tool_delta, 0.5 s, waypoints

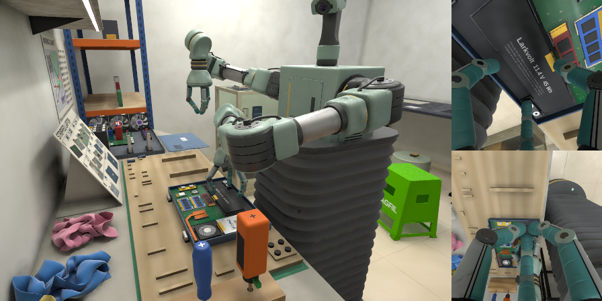R -97 191 1000, 0 100 0, 99 0 -11, 5, tips 0 -10 147, 9 5 147, -10 6 147. L 5 414 785, -2 100 0, -92 -2 -38, 82, tips 0 49 146, 42 -25 146, -43 -25 147. Base. Camera 467, 0 33 94, 100 0 0

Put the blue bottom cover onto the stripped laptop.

R500500500500500500501t500500500i500500500m500500500 L507501458500500500486t500496500i494504500m506503500 B500500500
